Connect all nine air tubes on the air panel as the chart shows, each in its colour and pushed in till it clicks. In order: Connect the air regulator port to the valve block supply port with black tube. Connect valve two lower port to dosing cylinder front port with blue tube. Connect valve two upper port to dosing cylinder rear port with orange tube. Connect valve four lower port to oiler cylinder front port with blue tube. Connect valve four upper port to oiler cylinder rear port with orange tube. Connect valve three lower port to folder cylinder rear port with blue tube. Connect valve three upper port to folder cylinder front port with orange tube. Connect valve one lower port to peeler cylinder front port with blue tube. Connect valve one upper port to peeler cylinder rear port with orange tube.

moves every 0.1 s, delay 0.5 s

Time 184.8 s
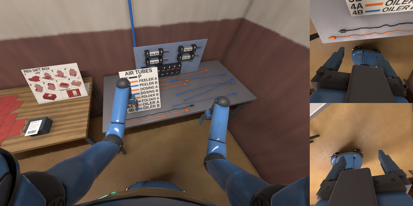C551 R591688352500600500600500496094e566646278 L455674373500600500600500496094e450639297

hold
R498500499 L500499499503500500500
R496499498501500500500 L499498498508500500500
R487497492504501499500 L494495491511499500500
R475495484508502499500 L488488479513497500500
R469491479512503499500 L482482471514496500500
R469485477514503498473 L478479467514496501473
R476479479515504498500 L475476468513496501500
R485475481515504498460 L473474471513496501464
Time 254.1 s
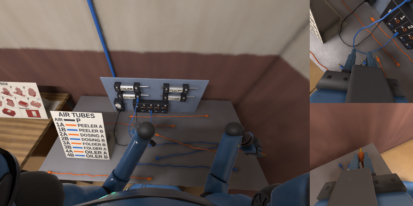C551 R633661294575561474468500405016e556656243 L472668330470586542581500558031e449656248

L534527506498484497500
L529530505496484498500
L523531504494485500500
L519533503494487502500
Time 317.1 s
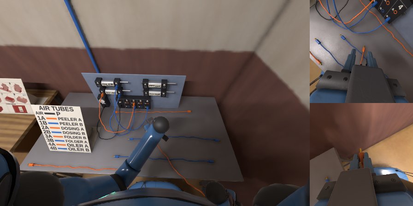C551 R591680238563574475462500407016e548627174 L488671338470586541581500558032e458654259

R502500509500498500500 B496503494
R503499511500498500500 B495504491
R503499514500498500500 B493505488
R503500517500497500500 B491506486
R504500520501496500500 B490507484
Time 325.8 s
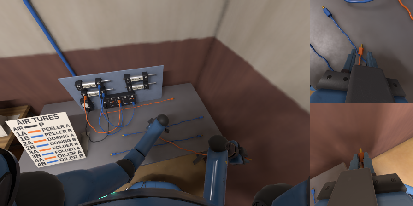C551 R611660287578561490487500401016e549654221 L488706355463588528560500580032e465649272

L499514501503500503500
L498512500
L498511500
L499506501
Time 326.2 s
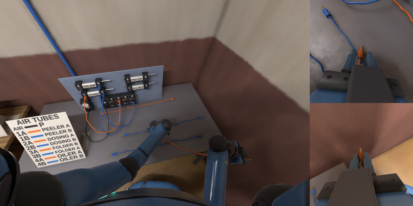C551 R611660287578561490487500401016e550654221 L488713356451580534558500582032e468648274

hold
L500501500
L500501500500500500467
hold
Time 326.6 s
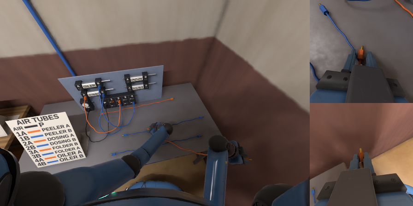C551 R611660287578561490487500401016e549654221 L487719357447576537557500582032e471646276

hold
hold
hold
hold
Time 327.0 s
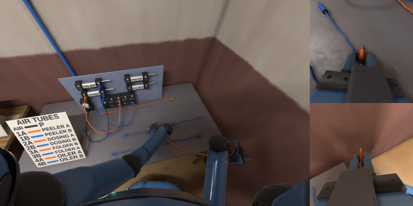C551 R611660287578561490487500401016e549654221 L487720357447576537557500582033e472646277

hold
hold
hold
R500499500 L500490500
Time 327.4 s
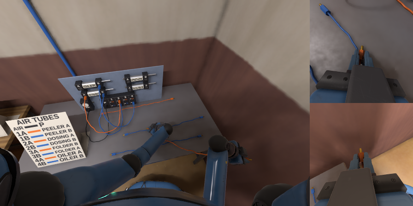C551 R611660287578561490487500401016e549654221 L487720357447576537557500582016e472646277

R499498501 L499477500
R497497502500497500500 L498465501500502500500
R494496504499494500500 L496457500500504500500
R491497506499490501500 L494452500500506500500
R488498509499486502500 L492449501500508501500
R486498511499484502500 L490449502500509501500
R485498512499484502500 L489450501500509501500
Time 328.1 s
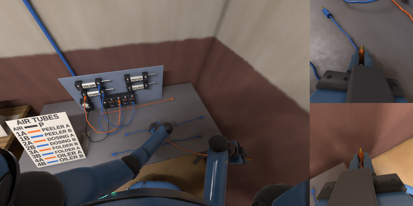C551 R611660287578561490487500401016e549654221 L487715357447577537557500582016e470647275

R482498515499484502500 L488451502500510501500
R478498518498483502500 L486453502500510501500
R474498523498482502500 L483458501500510501500
R471499527499482502500 L481463501500510501500
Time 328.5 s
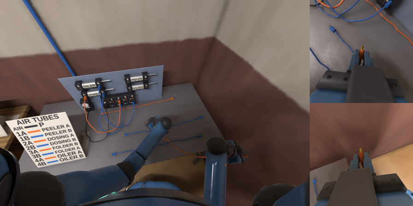C551 R607659290578562500502498400016e550653217 L485694357451577542565500576016e465650269

R468499527499483502500 L479467502500511500500
R466499525498483502500 L479471502500511500500
R464500523498482502500 L478474502500510500500
R462500521498482503500 L476476501500510500500
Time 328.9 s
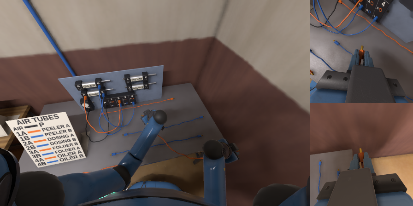C551 R599658297574565518527496404016e553652213 L479672358458577549576500565016e461652266

R462500518498482503500 L475478501500511501500
R462500517499482502500 L474481501500511501500
R460499520499482502500 L473483501500510500500
R458499524498483503500 L472484501500510500500
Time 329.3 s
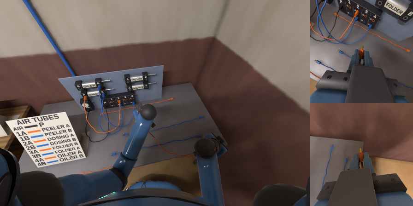C551 R585657308565567536552495415016e557653217 L470658358467577555586500552016e457653265

R455500526498483503500 L471486501500510500500
R453500528499484502500 L470487501500509500500
R452500528499485502500 L469489501500508500500
R453499527498485502500 L469491501500508500500
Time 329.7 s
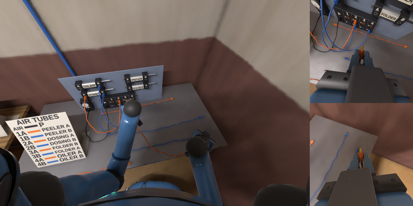C551 R570657316553570548571495430016e560653221 L461649359475577559592500538016e453653265

R453499527499485502500 L469492500500508500500
R453500528499486502500 L469493500500508501500
R454500528499487502500 L469495500500507501500
R454500527499488502500 L469497501500507500500
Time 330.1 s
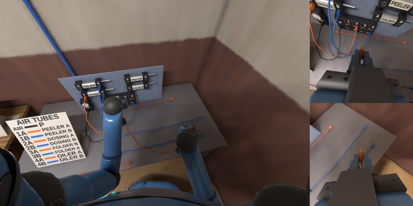C551 R548657328535573559588496453016e557655232 L446641359486577563598500522016e448653266

R455500526499489502500 L470498501500507500500
R459499524499490502500 L472498500500506500500
R468499518499493501500 L478498499500504500500
R479500512500495501500 L485499499500502500500
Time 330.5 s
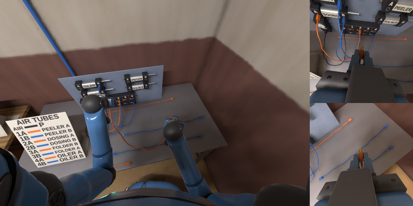C551 R527657341519575564597497474016e550656245 L432638359494577564600501509016e443652269

R490500506 L493499500500501500500
L499499500
hold
hold
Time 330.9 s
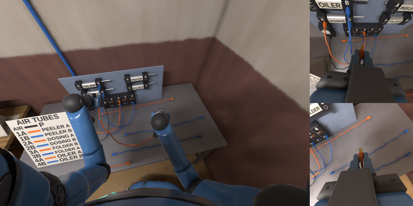C551 R507657352507576565600499491016e542653257 L419637360501577564600500498016e437651271

hold
B503501506
B510502519
B518503533
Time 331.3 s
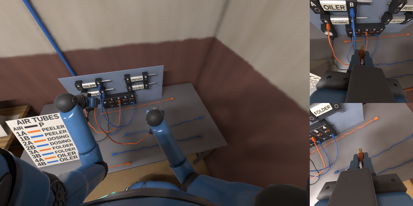C551 R501657356503576565600500495016e539652261 L415637360502577564600500496016e434651272

B525504545
B529505552
B529505554
B526504549
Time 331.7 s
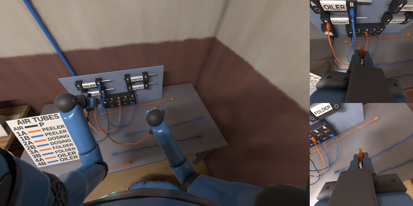C551 R501657356503576565600500495016e539652261 L415636360502577564600500496016e434651273

B520503538
B512502524
hold
hold
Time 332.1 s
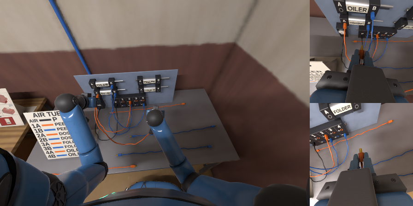C551 R501657356503576565600500495016e539652261 L415636360502577564600500496016e434651272

hold
hold
hold
hold
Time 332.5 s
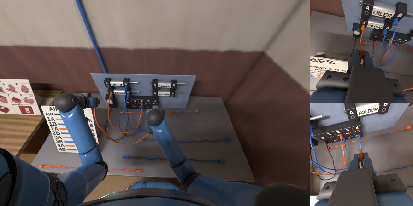C552 R501658355503576564600500495016e539652260 L415637359502577564600500496016e435651271

hold
hold
hold
hold
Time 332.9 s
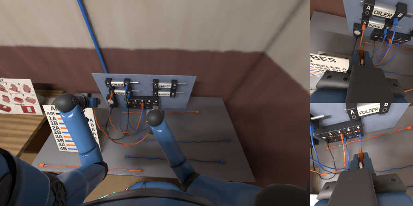C551 R501657356503576565600500495016e539652261 L415636360502576564600500496016e434651273

R499507507 L502501506
R498515514 L503503514
R497524520 L504505520
R497531525 L505506524
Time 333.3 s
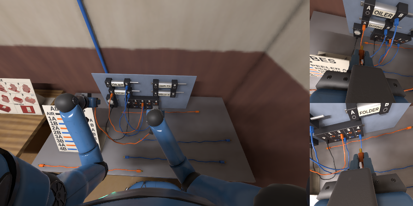C551 R501657356503576565600500495016e539652261 L415637360502577564600500496016e435651272

R497536525500499500500 L505506524
R498539524 L505507523
R499540524 L504508523
R499538524 L504507523
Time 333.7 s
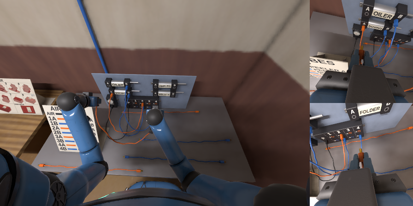C551 R500661359503576565600500495016e539652262 L416637363502577564600500496016e435650274

R499532524 L502509524
R500524524 L501510524
R501516521 L502509521
R501509516 L501507516
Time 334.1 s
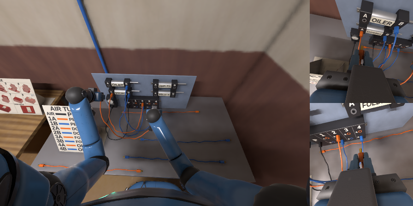C551 R499676370503576564600500496016e538651266 L418640373502577564600500496016e435648278

R501503509 L500503508
R500500502
hold
hold
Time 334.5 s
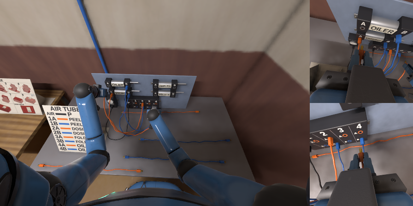C551 R499691381503576565600500496016e536648273 L419645384502577564600500496016e435646284

hold
hold
R500500501
L499500500
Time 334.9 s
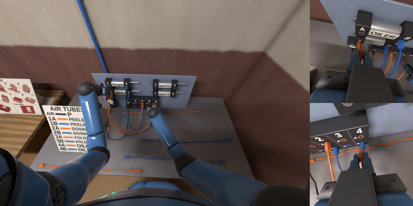C551 R499694385503576565600500496016e534646276 L419647389502577564600500496016e435645286

hold
hold
hold
hold
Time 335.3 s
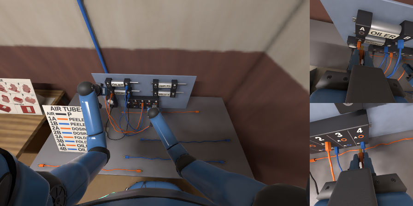C551 R499694385503576565600500496016e534646276 L419647389502577564600500496016e435645286

R502500506499500500500 L499499507500501500500
R504499513 L497498515
R505498517 L496498518500501499500
R504499516 L497498517
R503499512 L498498513501501500500
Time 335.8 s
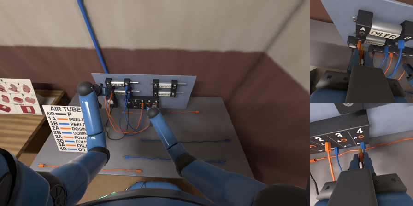C551 R499694385503576565600500496016e534646277 L419647389502577564600500496016e435645286

R502498509 L500498509
R501498508 L500499508
R500499507 L500499507
R500499505 L501499505
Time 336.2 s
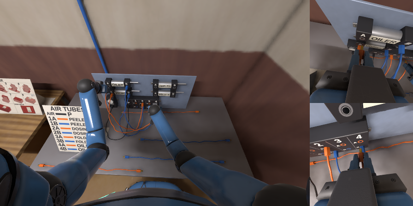C551 R500693390503577564600500496016e534643281 L418646394504577564600500495016e434643290

hold
hold
R500500506 L500500506
R500500509 L500500509
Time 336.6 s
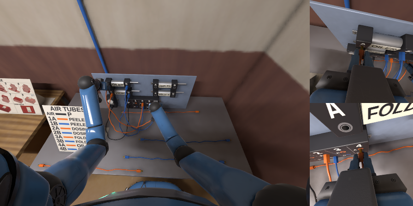C551 R501693395503577564600500496016e533641285 L417646399504576565600500494016e433640294

R500501511502500500500 L501501510502500500500
R500502512503500500500 L501501511503500500500
R500502513503500500500 L500502513504500500500
R500503514503500500500 L501502515
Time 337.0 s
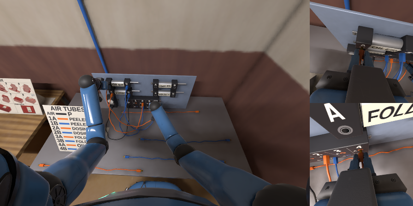C551 R501693396503577563600500496016e533640287 L418646400504577564600500494016e433640295

R500503512
L500502511
hold
hold
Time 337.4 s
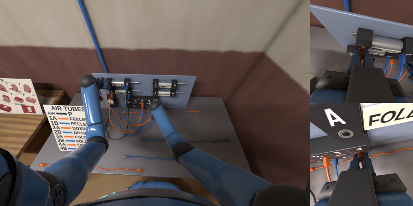C551 R501693399503576564600500496016e532639290 L418646403504576565600499494016e433639298

R500501507500500501500 L500500506500500500500
R499499502498500501500 L500499502499500500500
R499499500 L500499500499500501500
R500499498 L500499499
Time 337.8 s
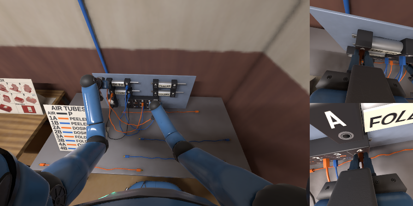C551 R501694401503576565600499495016e532638292 L418646405504575566600500494016e433639298

L500499499
hold
hold
hold
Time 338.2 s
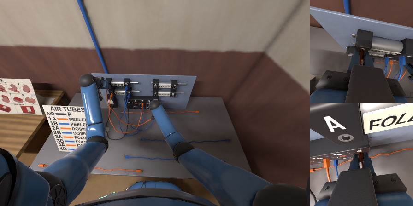C551 R501693398503577563600500495016e532639288 L418646402504577564600499494016e433639296

hold
L500498497
L500498496
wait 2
R500499498500500500511 L500498496500500500511
hold
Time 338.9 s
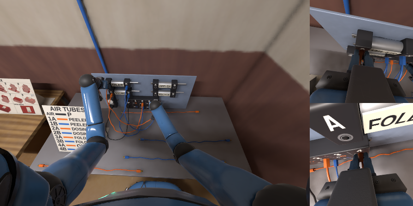C551 R501693397503577564600500496016e532639287 L418646401504576565600500494016e433639295

hold
hold
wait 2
R499498497 L500498497
R499494489 L500494490
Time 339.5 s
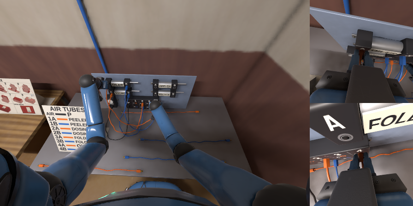C551 R501693397503577564600500495016e532639287 L418646401504576565600500494016e433639294

R500488480 L500490479
R503481472 L500487469
R507475468499502500500 L500488462499499500500
R512471467499504500500 L501494458
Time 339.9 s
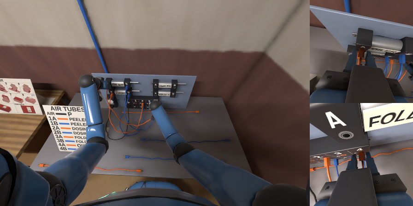C551 R501693398503577564600500496027e532639288 L417646401504576565600500494027e433639295

R517470467499506500500 L502500459499499500500
R521472466498509500500 L502504465498498499500
R523473465497512501503 L502504470498497499503
R524474464496514501500 L502504473498497500500
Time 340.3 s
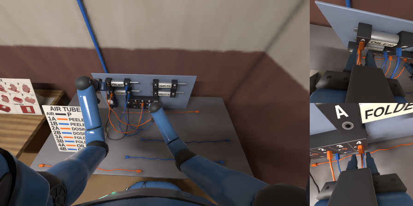C552 R501689390503577564600500496027e535644279 L418643394504576565600500494027e433642290

R525477464496515501505 L502504474498497500505
R529481464496517501500 L501505473498497500500
R533485465496517501500 L500505472497497500500
R536489466496517501500 L499505472497496500500
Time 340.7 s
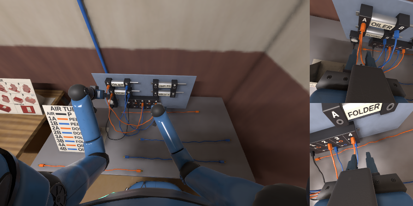C551 R508675374508578562599501487027e539650269 L418641375502577564600500497027e435648280

R539493468496517501500 L498506471497496500500
R539497471496516501500 L498506471498497500500
R535499476497514500500 L498505475498497500500
R527500482498510500500 L498503482
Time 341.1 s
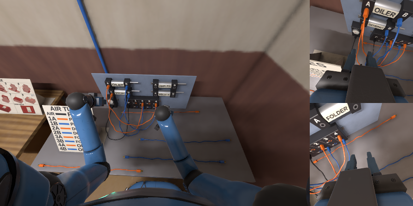C551 R520665358519582555594502465032e542652262 L419643363500579562600500501032e437651271

R517501489498507500500 L498502489499499500500
R508501496 L499502495
hold
hold
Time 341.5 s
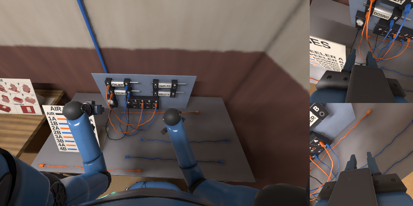C551 R536661343529585544583501444032e546654256 L418645350496581559600500507032e440654262

hold
hold
hold
L501500501
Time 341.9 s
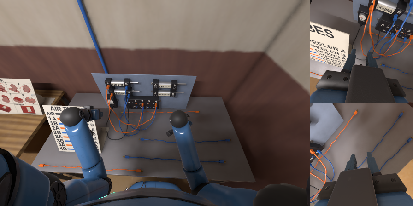C551 R544662338533586539576500435032e549655253 L417646344495582557600500509032e441655258

hold
L500500501
hold
hold
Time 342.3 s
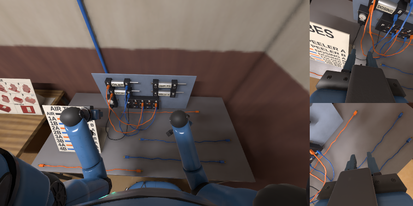C551 R544662338533586539576500435032e549655253 L417647344495582557600500509032e441655258

hold
B500493500
B500481500
B500468501
